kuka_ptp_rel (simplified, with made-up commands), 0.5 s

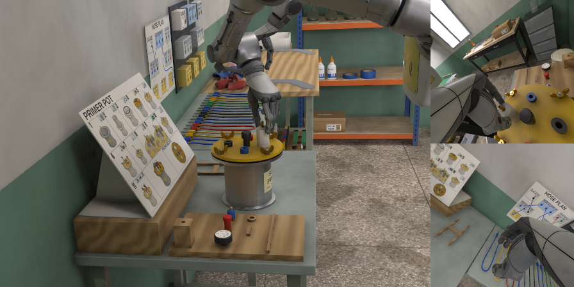R joints 71 95 -71 114 -105 52 -136, 563 -372 302, 0 0 -100, 100 1 0, 44, tips 14 20 134, 26 81 135, 7 81 136, -11 44 71. L joints 111 21 -124 81 -47 86 5, 510 41 220, 0 0 -100, 63 -78 0, 18, tips 15 -27 134, 16 -73 136, 7 -49 68, -12 -47 60. Torso joints 811. Base. Camera 365 1463 687, 18 -92 -34, -98 -17 -6

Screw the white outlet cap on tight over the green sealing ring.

R: PTP_REL {A1 0.04, A2 0.20, A3 0.05, A4 0.08, A5 0.18, A6 -0.02, A7 -0.12}
L: PTP_REL {A1 -4.38, A2 9.55, A3 -2.56, A4 1.28, A5 22.77, A6 -11.60, A7 32.96}
L: GRIP(23.5)
L: SET_thumb({thumb_x -1.4, thumb_y 7.5, thumb_z 0.2})
L: SET_index({index_x -0.1, index_y -7.7, index_z 0.2})
SET_torso({t1 -1.0})
